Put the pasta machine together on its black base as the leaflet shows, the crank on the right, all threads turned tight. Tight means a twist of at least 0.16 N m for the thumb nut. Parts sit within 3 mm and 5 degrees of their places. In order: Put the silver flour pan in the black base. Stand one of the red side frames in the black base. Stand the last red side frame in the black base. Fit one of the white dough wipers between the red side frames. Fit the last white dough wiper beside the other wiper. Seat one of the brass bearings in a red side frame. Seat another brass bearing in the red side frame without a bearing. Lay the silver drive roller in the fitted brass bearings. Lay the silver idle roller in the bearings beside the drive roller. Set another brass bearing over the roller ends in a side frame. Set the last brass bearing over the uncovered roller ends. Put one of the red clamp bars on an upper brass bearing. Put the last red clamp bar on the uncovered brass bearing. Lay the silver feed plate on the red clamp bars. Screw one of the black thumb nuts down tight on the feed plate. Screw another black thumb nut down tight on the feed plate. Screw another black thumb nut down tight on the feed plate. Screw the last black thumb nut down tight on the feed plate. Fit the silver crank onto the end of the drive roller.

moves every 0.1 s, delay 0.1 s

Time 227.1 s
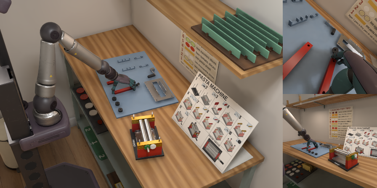C540 R472810634500600500591500541096t516485621i521613621m504612622r488606621l472603603e394692596

R499479499r500498500
R499470499
R499472498
R500481498
hold
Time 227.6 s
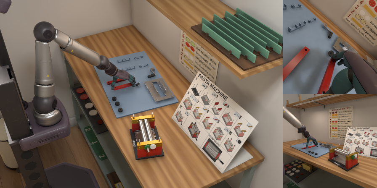C540 R471802634500600500591500541096t516485621i521612622m504612623r488603621l472602603e388691595

Rt498508501
R500499499
hold
R500498497
R503493490
R506486480501501500500
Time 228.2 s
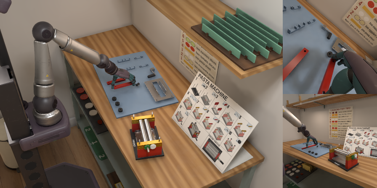C540 R472801634500600500591500541096t515486621i521612622m504612623r488603621l472602603e386691595

R512476465501503500500
R515468453502505500500
R519463445502505501500
R520462441502506501500
R521463439502505501500
